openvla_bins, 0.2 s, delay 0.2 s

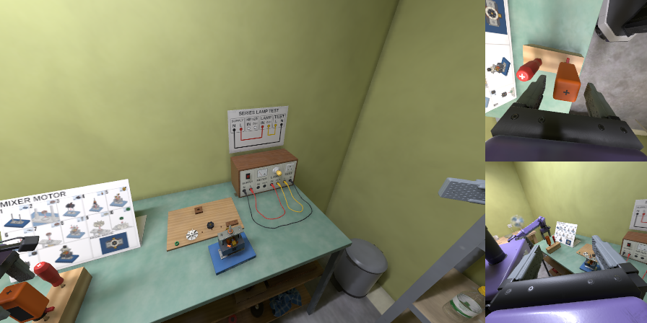R 265 61 184, -91 -14 39, 41 -46 79, 94. L -550 318 400, 0 87 50, 34 47 -81, 74. Base. Camera 1510, 0 -87 -50

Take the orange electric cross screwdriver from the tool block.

128 128 128 128 128 128 255 129 133 131 128 128 128 200 128 128 128
